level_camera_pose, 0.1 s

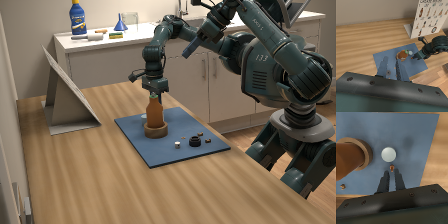R -75 548 1449, -1 100 -1, -59 0 81, 15. L 41 285 1210, -68 72 12, 16 -2 99, 23. Base. Camera 613, -2 36 93, 100 6 0
R481637612499600499441500581015 L510571553432572512516498599023 B500500500

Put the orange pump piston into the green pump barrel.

R481642612499600499441500581012
